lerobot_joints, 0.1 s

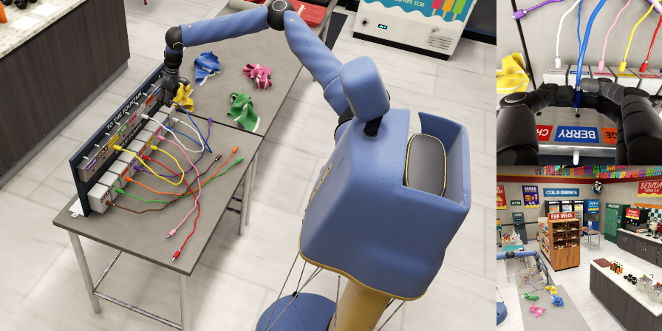R joints 110 44 -124 80 -67 12 39, 923 -460 227, 13 -1 -99, 6 100 -1, 8, tips 0 -19 158, 15 9 160, -15 14 160. Torso joints 761. Base. Camera 150 1082 1547, 16 -69 -71, -95 -31 8
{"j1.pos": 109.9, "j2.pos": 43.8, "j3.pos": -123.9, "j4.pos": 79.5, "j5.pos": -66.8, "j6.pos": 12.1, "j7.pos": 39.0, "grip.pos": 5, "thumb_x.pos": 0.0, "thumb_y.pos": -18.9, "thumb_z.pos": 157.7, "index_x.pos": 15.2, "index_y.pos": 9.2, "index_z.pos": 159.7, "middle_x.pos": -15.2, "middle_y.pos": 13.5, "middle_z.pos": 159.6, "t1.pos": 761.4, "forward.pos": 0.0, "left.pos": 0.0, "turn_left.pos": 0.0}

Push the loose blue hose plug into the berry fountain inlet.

{"j1.pos": 109.6, "j2.pos": 43.8, "j3.pos": -123.8, "j4.pos": 79.6, "j5.pos": -66.5, "j6.pos": 11.5, "j7.pos": 39.1, "grip.pos": 0, "thumb_x.pos": 0.0, "thumb_y.pos": 5.0, "thumb_z.pos": 142.0, "index_x.pos": 15.2, "index_y.pos": -10.9, "index_z.pos": 146.6, "middle_x.pos": -15.2, "middle_y.pos": -7.3, "middle_z.pos": 147.2, "t1.pos": 763.0, "forward.pos": 0.0, "left.pos": 0.0, "turn_left.pos": 0.0}
